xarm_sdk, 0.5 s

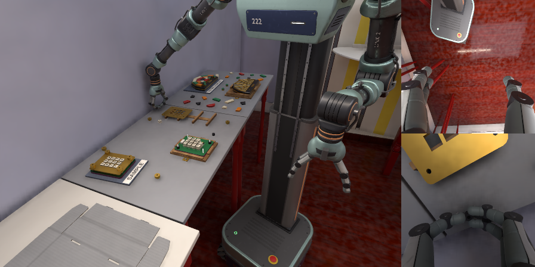R 114 -722 10, 0 0 -100, 100 -8 0, 3, tips 0 -13 129, 12 7 131, -12 8 131. L 262 249 116, 0 0 -100, -21 98 0, 126, tips 0 75 145, 12 -74 147, -12 -74 147. Base. Camera 861 383 621, -59 -61 -53, -69 72 -6
right.set_servo_cartesian([114.3, -722.0, 10.5, -179.9, 0.2, 85.6])
right.set_gripper_position(21)
right.move_thumb(0.0, -12.6, 129.0)
right.move_index(11.5, 7.4, 130.6)
right.move_middle(-11.5, 7.7, 130.7)
left.set_servo_cartesian([262.4, 248.9, 115.5, 179.8, 0.0, -167.8])
left.set_gripper_position(850)
left.move_thumb(0.0, 75.1, 145.4)
left.move_index(11.5, -74.1, 146.5)
left.move_middle(-11.5, -74.1, 146.5)
base.move(0.0, 0.0, 0.0)

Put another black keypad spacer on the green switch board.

right.set_servo_cartesian([156.6, -659.6, 54.1, -180.1, 0.1, 78.6])
right.set_gripper_position(0)
right.move_thumb(0.0, -9.9, 127.8)
right.move_index(11.5, 5.6, 129.5)
right.move_middle(-11.5, 6.0, 129.4)
left.set_servo_cartesian([261.8, 249.0, 115.7, 179.8, 0.1, -167.8])
base.move(-0.1, -0.1, 0.0)
